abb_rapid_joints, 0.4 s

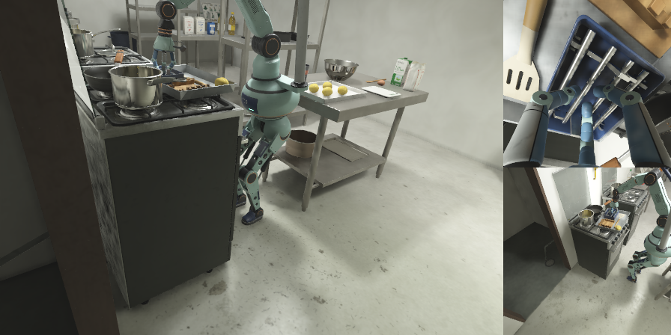R joints 6 21 96 3 48 -16, 513 -48 969, 10 2 -99, 99 13 10, 22, tips 0 -19 147, 16 10 146, -16 10 146. Torso joints 247. Base. Camera 1078 1317 1314, -56 -67 -49, -80 60 10
MoveAbsJ [6.0,21.4,95.8,3.5,48.2,-15.6], vmax, fine, tool0;
g_MoveTo 22.5;
Set_thumb [0.0,-19.5,146.7];
Set_index [16.4,10.1,146.1];
Set_middle [-16.3,9.6,146.3];
Set_torso [246.5];
Set_base [0.0,0.0,0.0];

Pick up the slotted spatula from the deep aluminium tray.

MoveAbsJ [5.7,18.5,94.3,3.1,52.6,-14.9], vmax, fine, tool0;
g_MoveTo 37.9;
Set_thumb [0.0,-27.5,146.7];
Set_index [23.5,13.1,146.1];
Set_middle [-23.3,13.6,146.3];
